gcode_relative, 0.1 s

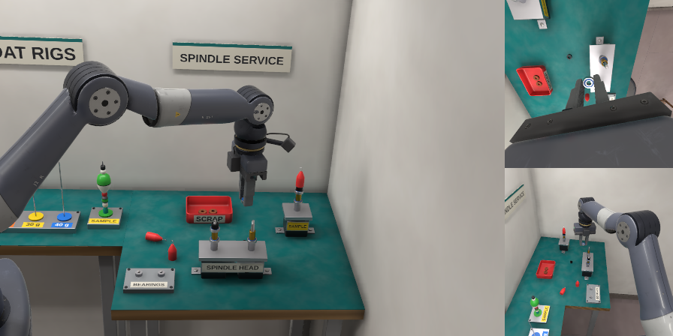R 659 95 181, -1 0 -100, -4 -100 0, 20. Base. Camera 186 -1042 921, 34 81 -48, 93 -36 6

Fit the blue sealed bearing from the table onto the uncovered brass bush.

G91 G1 X1.9 Y-11.0 Z-0.9 A0.0 B0.0 C0.0 S0.4
